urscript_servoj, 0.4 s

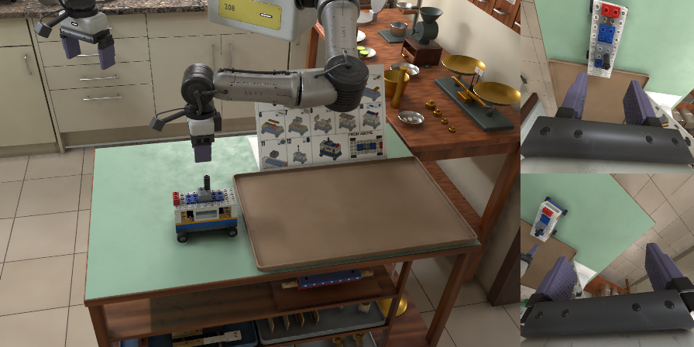R joints 99 28 -88 82 97 -97 54, 593 -140 437, 0 0 -100, 0 -100 0, 94. L joints 73 31 -79 92 76 -93 10, 555 134 251, 0 0 -100, -76 -65 0, 50. Torso joints 469. Base. Camera 1385 711 958, -71 -36 -61, -47 88 4
servoj([1.7329, 0.4911, -1.5355, 1.4300, 1.6969, -1.7012, 0.9499]) # right
rq_move(0) # right
servoj([1.2818, 0.5376, -1.3830, 1.6113, 1.3248, -1.6182, 0.1773]) # left
rq_move(119) # left
set_torso([0.469])
set_base([0.000, 0.000, 0.0000])

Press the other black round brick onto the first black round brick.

halt
